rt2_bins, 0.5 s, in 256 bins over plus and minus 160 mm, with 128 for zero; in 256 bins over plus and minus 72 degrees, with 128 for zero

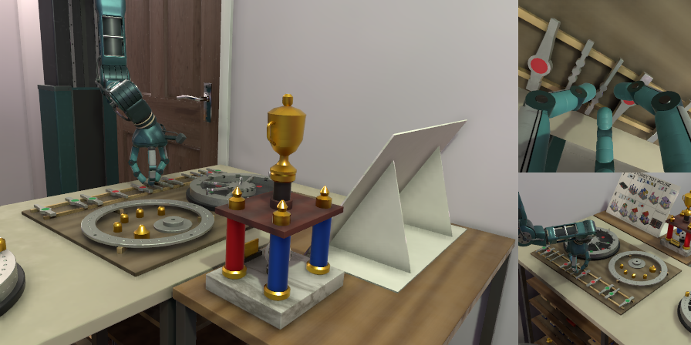R 358 -85 44, 0 0 -100, -4 -100 0, 25, tips 0 -20 153, 18 10 153, -18 10 153. Base. Camera 1260 -828 353, -56 79 -24, 81 59 5

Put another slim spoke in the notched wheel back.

0 129 128 116 128 128 128 212 128 128 128 128 128 128 128 128 128 128 128 128
